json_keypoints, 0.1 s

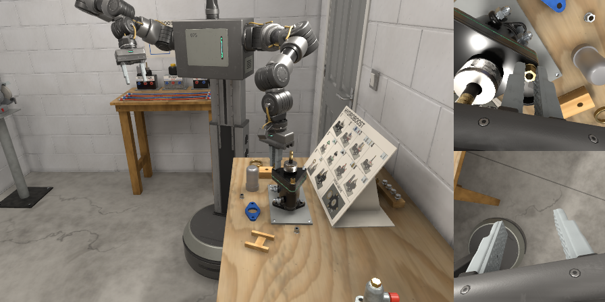R 508 -136 384, 28 33 -90, 77 -64 0, 56. L 607 456 153, 0 0 -100, -48 -88 0, 12. Base. Camera 1542 676 630, -84 -35 -41, -37 93 -3
{"right": {"points": [474.7, -174.8, 492.8, 479.0, -111.5, 384.2, 536.9, -160.0, 384.5]}, "left": {"points": [606.3, 455.6, 273.5, 599.1, 441.8, 153.4, 614.4, 469.9, 153.5]}, "base": [0.0, 0.0, 0.000]}

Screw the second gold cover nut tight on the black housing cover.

{"right": {"points": [475.2, -175.4, 492.8, 479.5, -112.0, 384.2, 537.4, -160.5, 384.5]}, "left": {"points": [606.5, 454.9, 272.5, 598.6, 449.4, 152.5, 615.3, 460.4, 152.6]}}
